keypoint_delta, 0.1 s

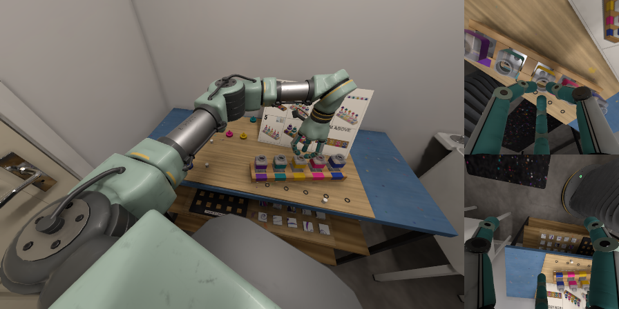R 518 282 -43, 0 100 0, -84 0 54, 142, tips 0 -82 147, 71 41 147, -71 41 147. L 264 418 399, 0 100 0, 52 0 85, 18, tips 0 17 146, 15 -9 146, -15 -9 146. Base. Head 32 47. Camera 560, 0 73 68, 100 0 0

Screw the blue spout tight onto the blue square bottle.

R500500500 L470469502508500530493500472t500516500i513492500m486492500 B500500500
